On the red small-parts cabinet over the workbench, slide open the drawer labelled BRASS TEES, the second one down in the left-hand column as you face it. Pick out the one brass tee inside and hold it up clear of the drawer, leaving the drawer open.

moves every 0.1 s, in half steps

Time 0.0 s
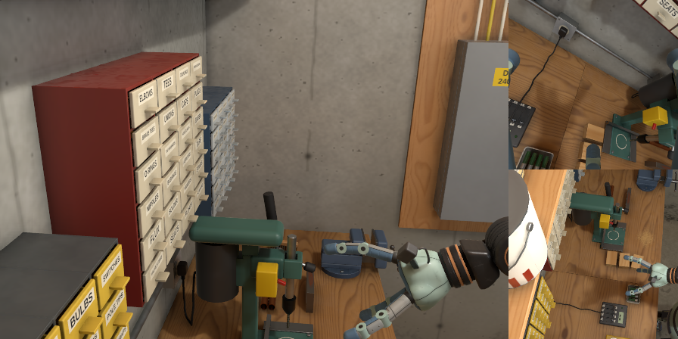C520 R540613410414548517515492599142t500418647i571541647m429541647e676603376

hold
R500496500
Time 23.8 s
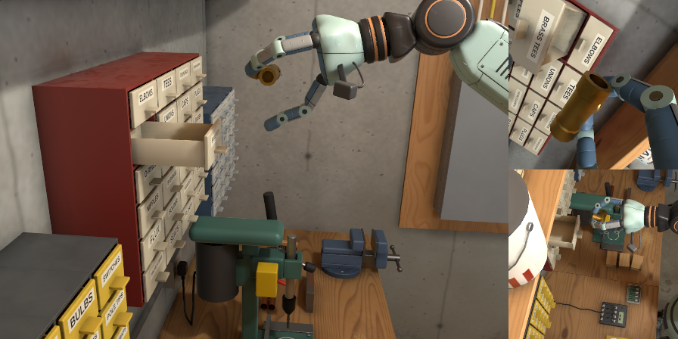C520 R500525420404526511474403503063t500415640i518500644m484498643e624564391

hold
hold
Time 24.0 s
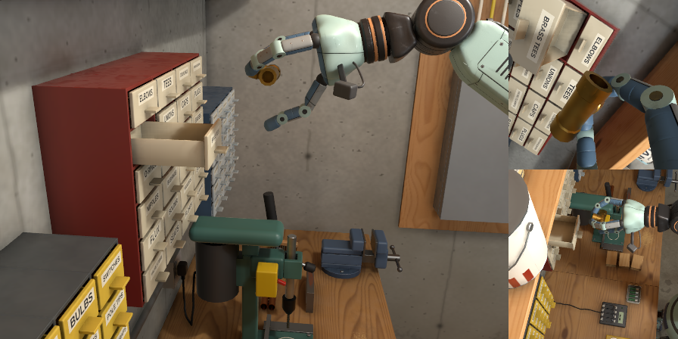C520 R500525420404526511474403503063t500415640i518500644m484498643e624564391

hold
hold
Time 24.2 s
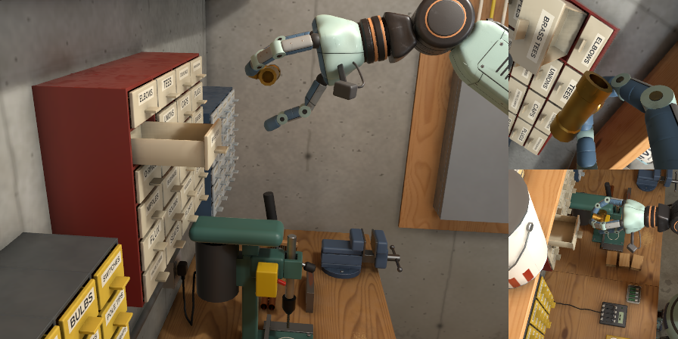C520 R500525420404526511474403503063t500415640i518500644m484498643e624564391

hold
hold
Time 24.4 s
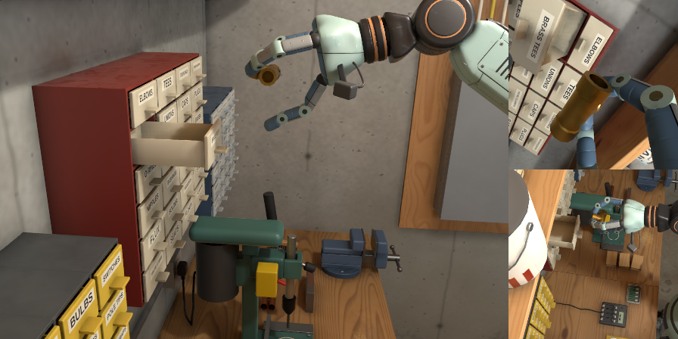C520 R500525420404526511474403503063t500415640i518500644m484498643e624564391

hold
hold
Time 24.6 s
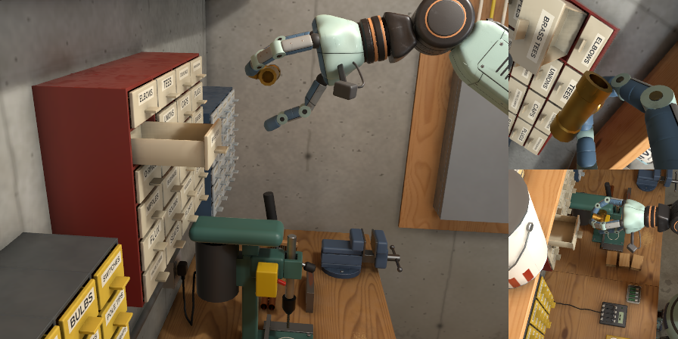C520 R500525420404526511474403503063t500415640i518500644m484498643e624564391

hold
hold
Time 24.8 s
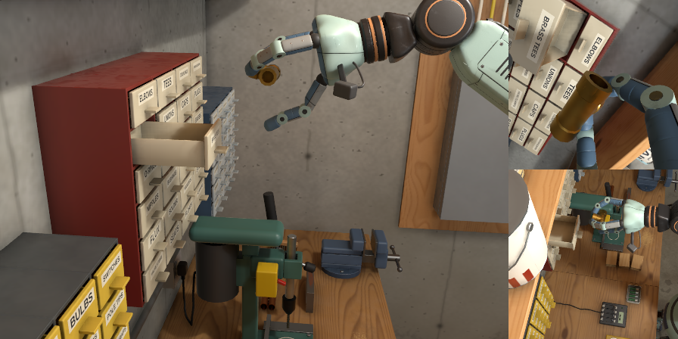C520 R500525420404526511474403503063t500415640i518500644m484498643e624564391

hold
hold
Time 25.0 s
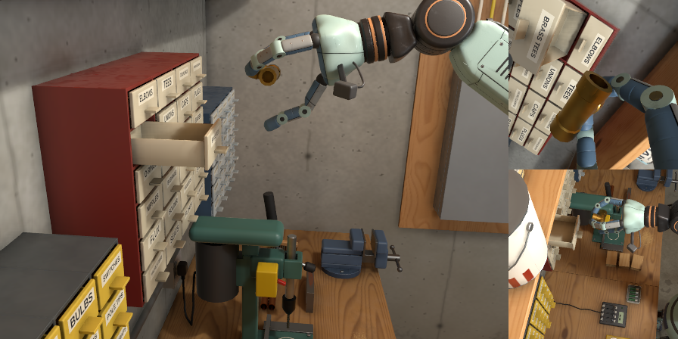C520 R500525420404526511474403503063t500415640i518500644m484498643e624564391

hold
hold
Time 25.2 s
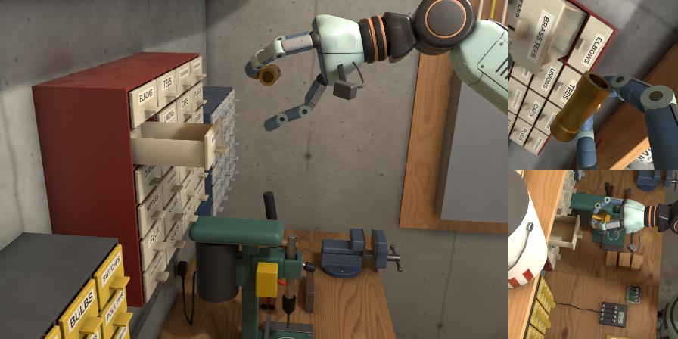C520 R500525420404526511474403503063t500415640i518500644m484498643e624564391

hold
hold
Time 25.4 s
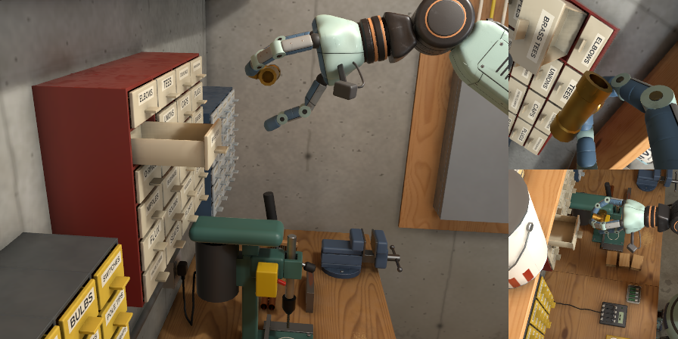C520 R500525420404526511474403503063t500415640i518500644m484498643e624564391

hold
hold
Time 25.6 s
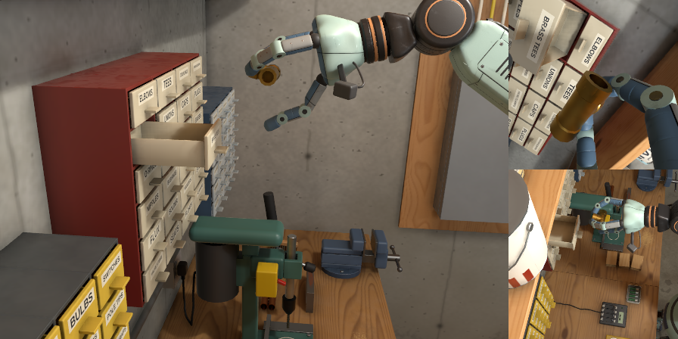C520 R500525420404526511474403503063t500415640i518500644m484498643e624564391

hold
hold
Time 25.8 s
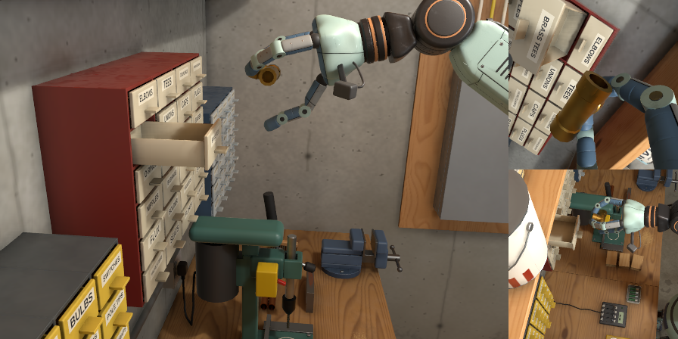C520 R500525420404526511474403503063t500415640i518500644m484498643e624564391

hold
hold
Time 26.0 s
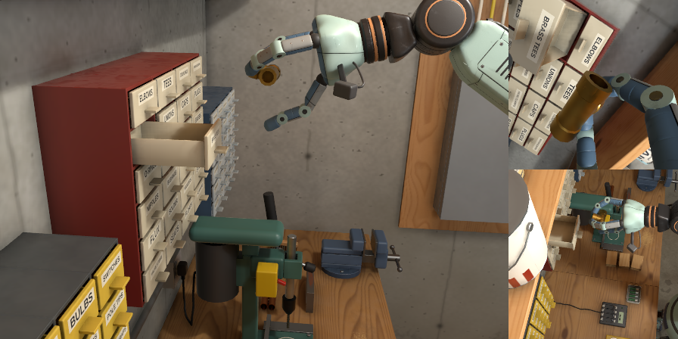C520 R500525420404526511474403503063t500415640i518500644m484498643e624564391

hold
hold
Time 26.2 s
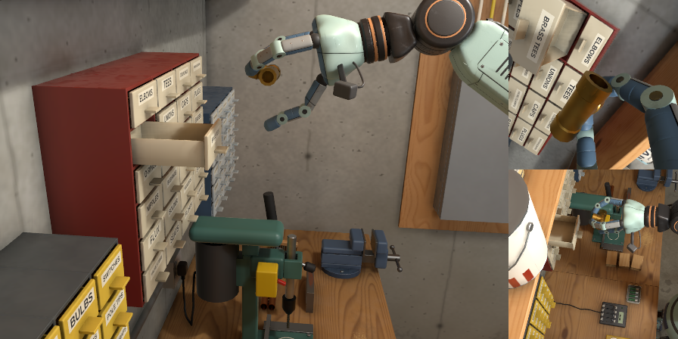C520 R500525420404526511474403503063t500415640i518500644m484498643e624564391

hold
hold
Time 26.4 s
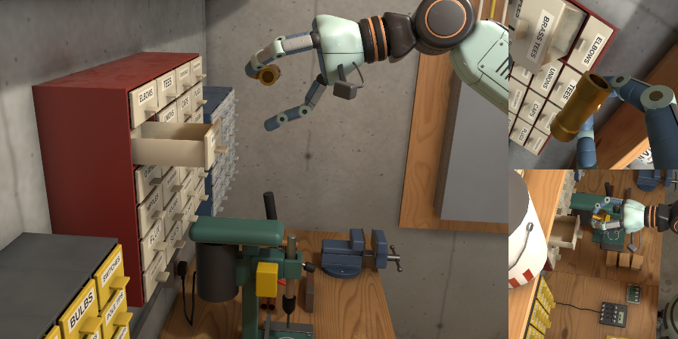C520 R500525420404526511474403503063t500415640i518500644m484498643e624564391

hold
hold
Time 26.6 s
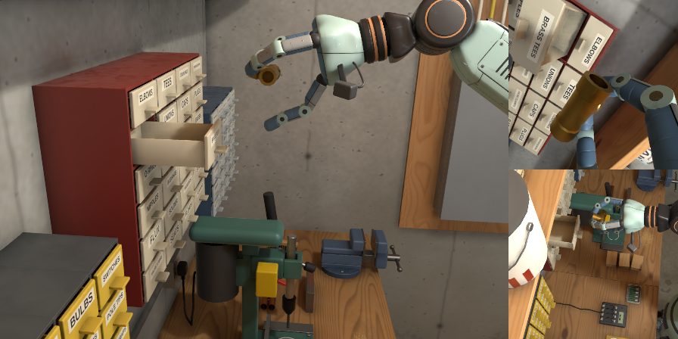C520 R500525420404526511474403503063t500415640i518500644m484498643e624564391

hold
hold
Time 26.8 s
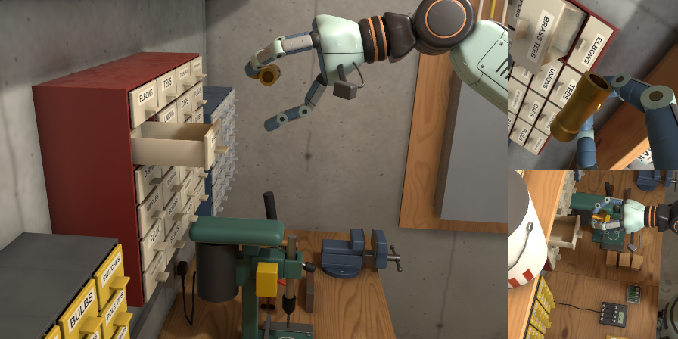C520 R500525420404526511474403503063t500415640i518500644m484498643e624564391

hold
hold
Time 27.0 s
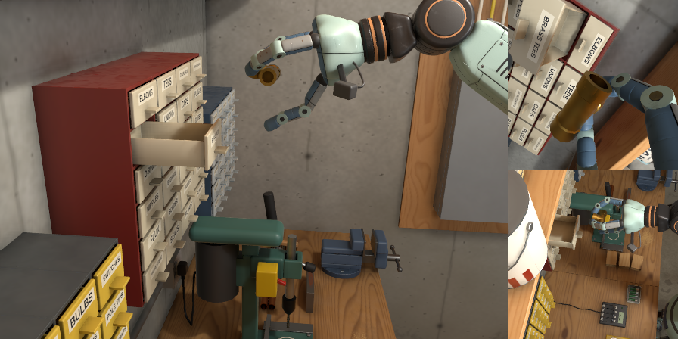C520 R500525420404526511474403503063t500415640i518500644m484498643e624564391

hold
hold
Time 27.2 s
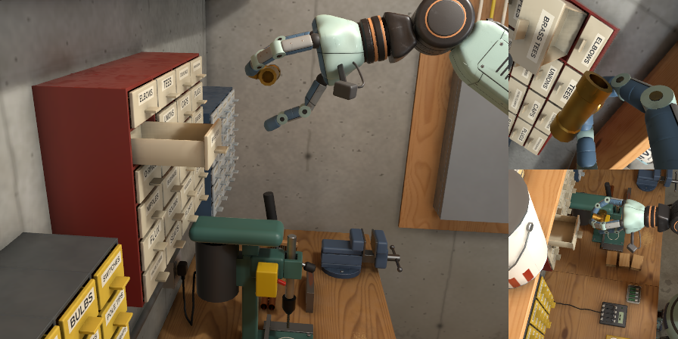C520 R500525420404526511474403503063t500415640i518500644m484498643e624564391

hold
hold
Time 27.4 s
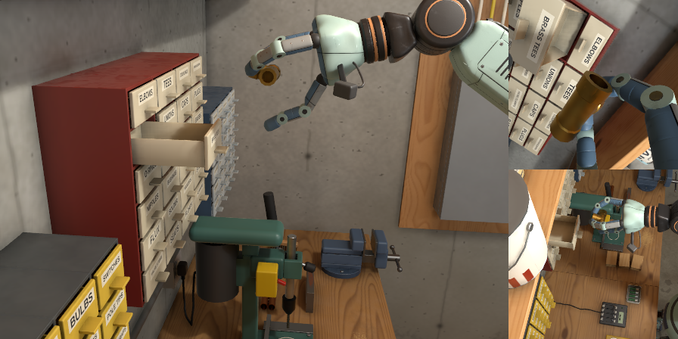C520 R500525420404526511474403503063t500415640i518500644m484498643e624564391

hold
hold
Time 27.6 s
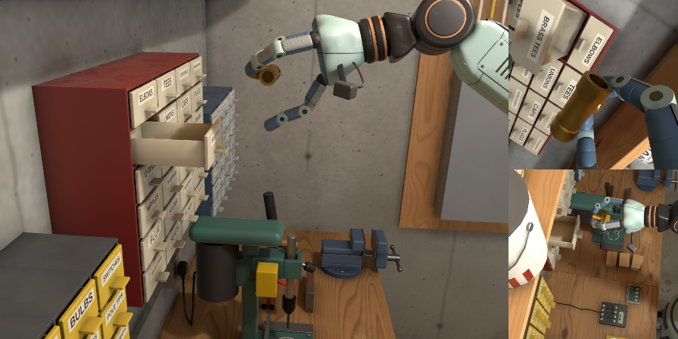C520 R500525420404526511474403503063t500415640i518500644m484498643e624564391

hold
hold
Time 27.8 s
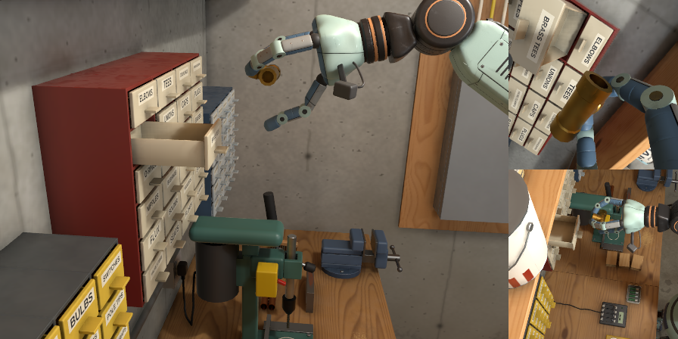C520 R500525420404526511474403503063t500415640i518500644m484498643e624564391

hold
hold
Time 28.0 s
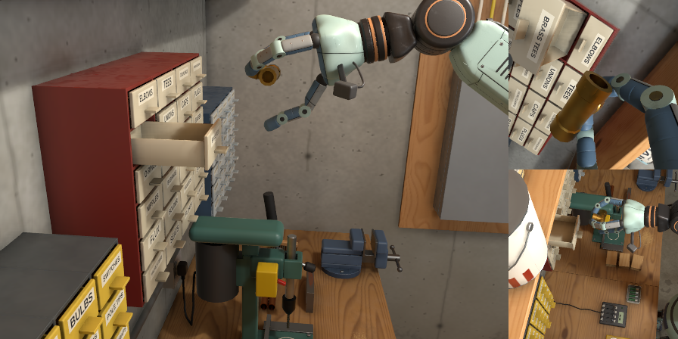C520 R500525420404526511474403503063t500415640i518500644m484498643e624564391

hold
hold
